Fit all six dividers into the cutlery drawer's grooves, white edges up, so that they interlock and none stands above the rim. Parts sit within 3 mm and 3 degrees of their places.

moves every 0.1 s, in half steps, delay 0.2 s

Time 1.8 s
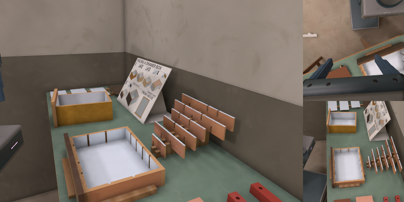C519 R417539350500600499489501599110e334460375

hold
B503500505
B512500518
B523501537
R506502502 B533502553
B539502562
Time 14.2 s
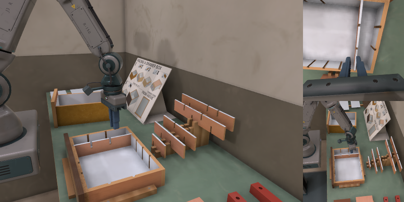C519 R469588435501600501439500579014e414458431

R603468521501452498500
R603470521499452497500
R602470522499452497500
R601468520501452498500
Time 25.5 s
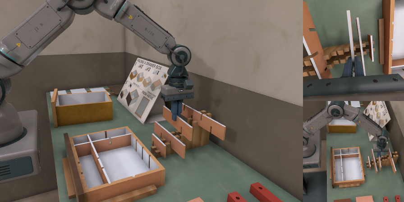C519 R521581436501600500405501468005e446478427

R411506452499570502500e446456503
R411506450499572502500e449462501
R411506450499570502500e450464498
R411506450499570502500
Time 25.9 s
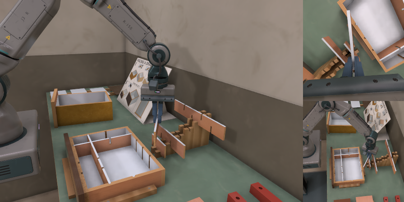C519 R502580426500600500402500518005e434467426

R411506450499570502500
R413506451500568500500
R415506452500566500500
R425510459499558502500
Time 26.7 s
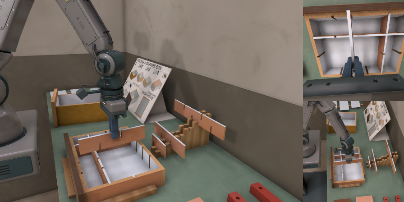C519 R469584407500600500453500588005e416456421

R500516500
R500508500
hold
hold
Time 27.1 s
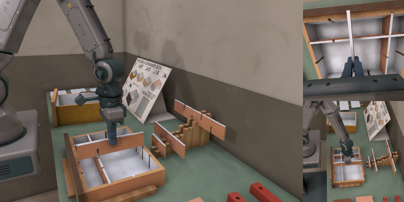C519 R468590406499600500457500590005e420458422

R500500500
hold
R500502500
R502504501
R502504501
R500506500
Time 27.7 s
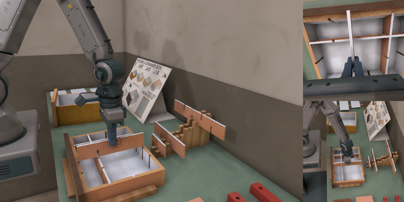C519 R468590406500600500457500590005e421458422

R500508500
R500510500
R500516500
R500524500
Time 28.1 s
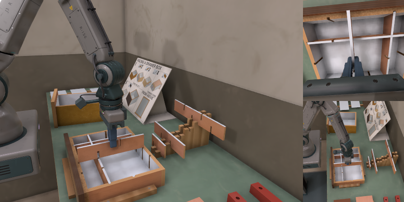C519 R468592406500600500457500590005e422459422

R500532500
R500536500
R500534500
R500530500
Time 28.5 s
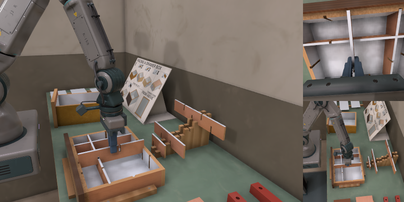C519 R468598406500600500457500590005e427461422

R500522500e520514503
R500516500
R500508500
hold
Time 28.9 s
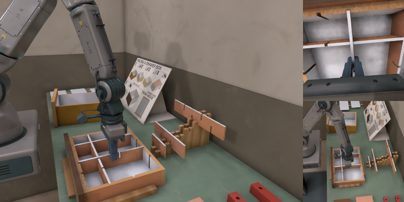C519 R468604406499600500457500590005e432465422

hold
R500500500500500500511
hold
R500496500
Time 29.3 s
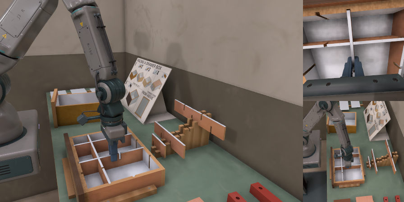C519 R468604406499600500457500590005e433466422

R500472500
R504448501500498500500
R521436512501486498500
R545436524500474500500
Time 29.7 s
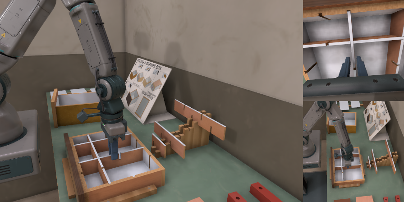C519 R468600406499600500456500590016e431464422

R568450536500460500500
R584464546500450500500
R591472548500446500500
R593472549500444500500
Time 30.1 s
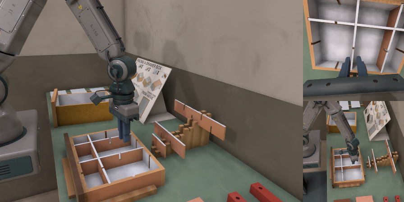C519 R479588413500600500437500577016e424460424

R591470548500444500500e533528515
R591470548501444498500e535530514
R592472551501446498500
R593470549501446498500
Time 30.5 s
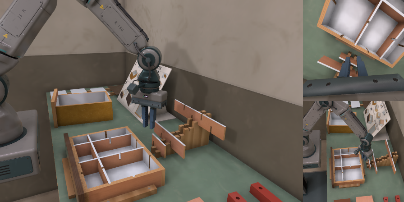C519 R500582424499600500410500544016e431465427

R591470548501444498500
R591472548501446498500
R591472548500446500500
R591474548500446500500
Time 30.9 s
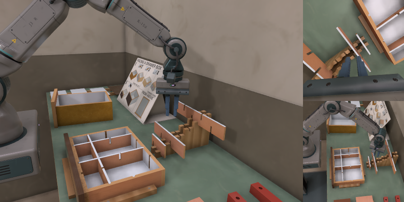C519 R519575435500600500400500504016e440473428

R586484546501448498500
R575498541501456498500
R548526525501472498500
R521548512
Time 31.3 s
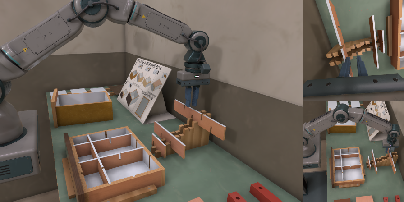C519 R538571445500600500406500465016e453487429

R506548502501498498500
R500538500
R500522500
R500508500
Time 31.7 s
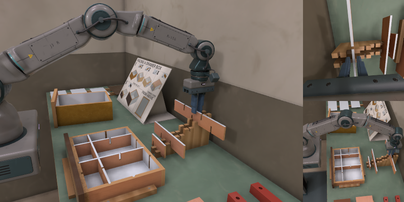C519 R543580447500600500410500457016e459498430

hold
hold
hold
hold
R500500500500500500484
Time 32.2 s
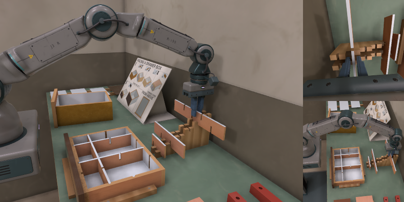C519 R543582447500600500410500457016e459498430

hold
hold
hold
R500484500
R500456500
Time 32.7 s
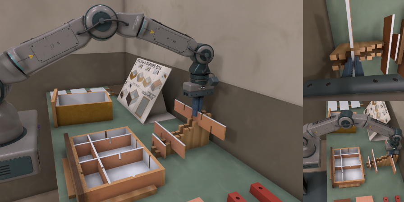C519 R543582447500600500410500457005e460498430

R486440493500502500500e478464501
R460444482500508500500
R438464472500524500500
R427490466500548500500
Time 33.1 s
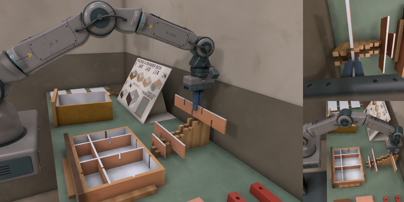C519 R542574447500600500410500457005e457494430

R428510469501568503500
R438514472501576503500
R443512474499578502500
R443510474499578502500e462470519
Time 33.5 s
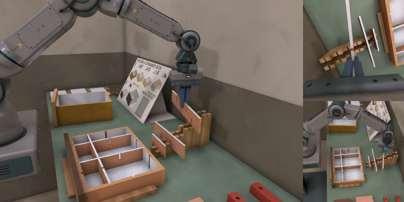C519 R527571440500600500401501490005e446479429

R443510474499578502500
R445510477500578500500
R445512475500578500500
R445510475499578502500
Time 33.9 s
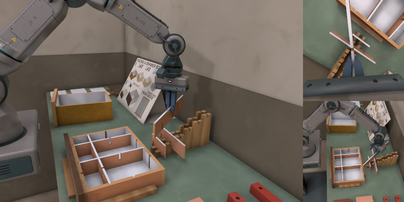C519 R515573435500600500412500547005e438472432

R445510475499578502500
R445512475499576502500
R445512475499576502500e470488515
R445510477500578500500e469490517
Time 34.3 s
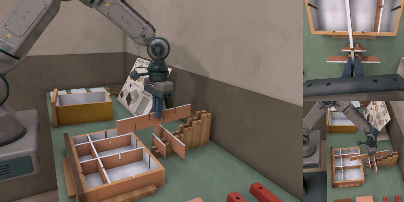C519 R503576429500600500454500589005e430467434

R445510477500578500500
R445510475499578502500
R445512475499578502500
R445512475499578502500
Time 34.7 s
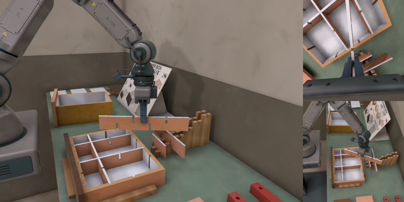C519 R491578423500600500511500599005e423464436

R445512477499578502500
R446512477500576500500e478496516
R452516479500566500500
R462526483499552502500
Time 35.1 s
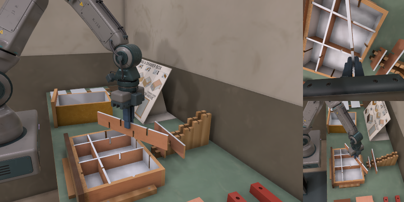C519 R479581418500600500565500576005e418462438

R477532488499534502500
R491530495
R498524499500502500500
R500516500
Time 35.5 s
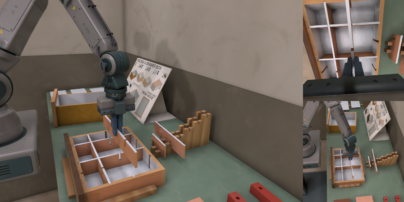C519 R471586414500600500590501544005e417463441

R500508500
hold
hold
R502502501
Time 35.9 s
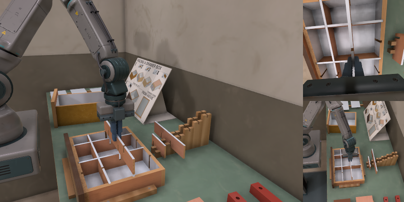C519 R470590414499600500590501543005e420465442

R503504499
R503504499
R500506500
R500508500
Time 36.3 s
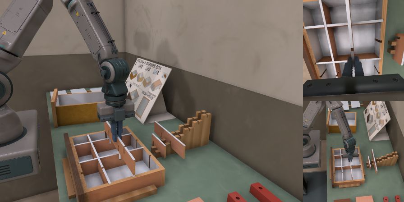C519 R471591414499600500590501543005e421465442

R500512500
R500520500
R500528500
R500534500
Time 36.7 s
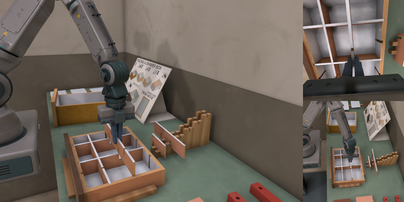C519 R471593414499600500590501543005e422466442

R500536500
R502534501
R502526501
R502518501
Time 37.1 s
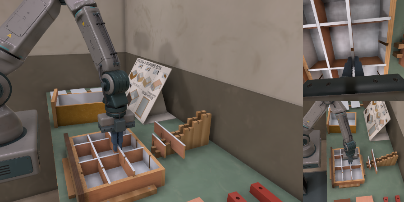C519 R471600414499600500590501543005e428469442

R502512501
hold
hold
hold
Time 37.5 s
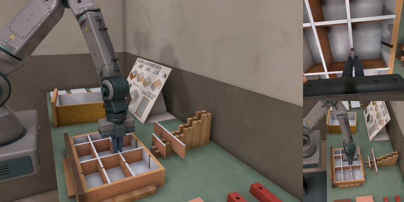C519 R471604414499600499590501543005e431472442

R502502501503500499511
hold
R500500500500500500500
hold
R497484501
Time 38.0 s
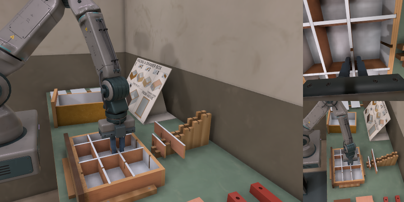C519 R471605414500600500590500543016e432472441

R500460500
R513444506e462480512
R535442516e469490521
R562456530e490508524
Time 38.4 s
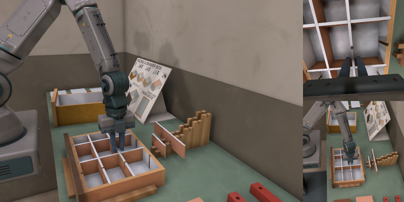C519 R471600414500600500590500543016e428469441

R583478537e517528529
R593492543e533542533
R596494546
R591502544
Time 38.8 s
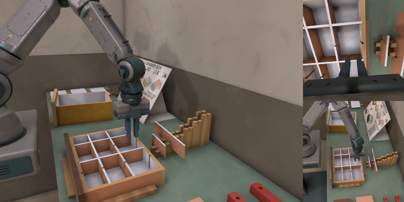C519 R486591421500600500590500543016e426471447

R580514538
R559530526
R529546514
R509550503
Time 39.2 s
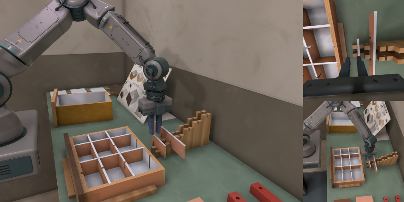C519 R502592429499600500590501543016e435481452

R502544501
R501530498
R498514499
hold
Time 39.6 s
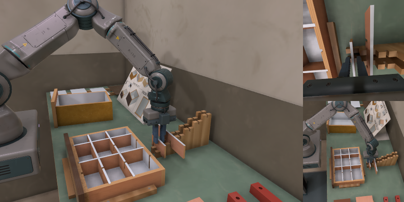C519 R506602431500600500590500543016e441488453

hold
hold
R500500500500500500484
hold
hold
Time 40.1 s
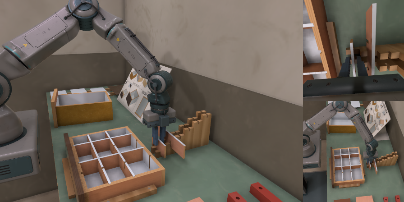C519 R506604431500600500590500543016e441489453

hold
R501484498
R501458498
R498434499e472470501
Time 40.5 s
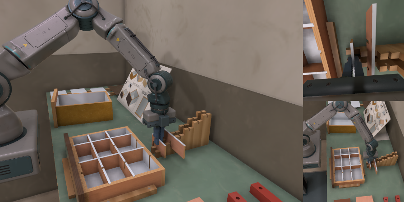C519 R506604431500600500590500543005e441489453

R496420501500496500500
R484428499499480502500
R467448493499452502500
R455470491500434500500
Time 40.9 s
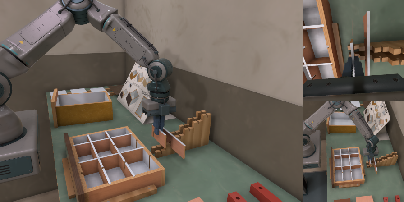C519 R506591431500600500590500544005e436483452

R449486493500426500500
R448496493500424500500
R448500491500426500500
R448500491500426500500
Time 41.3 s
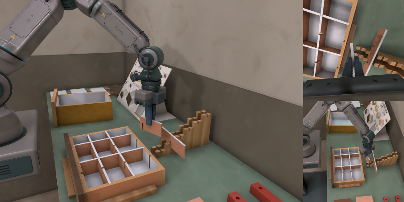C519 R497583429500600500562500579005e428472446

R448500491500424500500e472470469
R448500491499426502500
R450500491499428502500
R456506493500436500500
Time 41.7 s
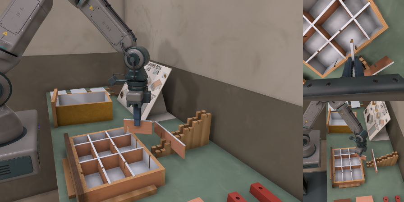C519 R486583427500600500509500600005e422464438

R464516494500450500500
R478526497500468500500
R492528499
R499524497
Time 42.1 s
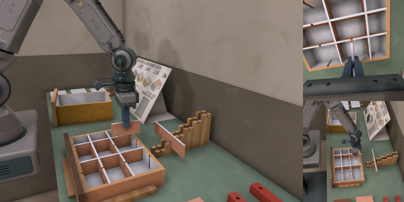C519 R476584426500600500463500593005e418459431

R500516500
R500510500500500500500
hold
R500500500
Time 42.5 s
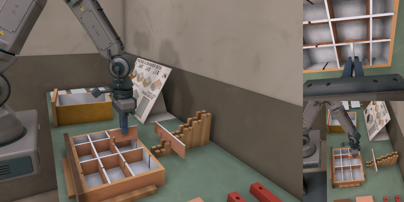C519 R475590426500600500457500590005e421461432

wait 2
R500502500
R500504500
R501506498
R500506500
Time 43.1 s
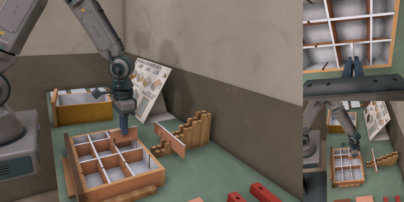C519 R475590426500600500457500590005e422461432

R500508500
R498512499
R500520500
R500528500
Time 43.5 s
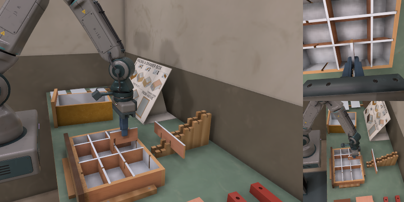C519 R475592425500600500457500590005e423462432

R500534500
R500538500
R502534501
R500526500
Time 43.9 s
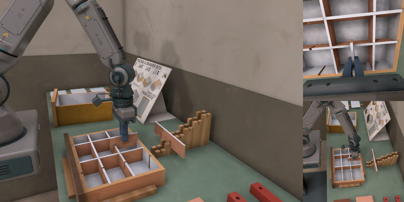C519 R475598425500600500457500590005e427465433

R500518500
R501512498
hold
hold
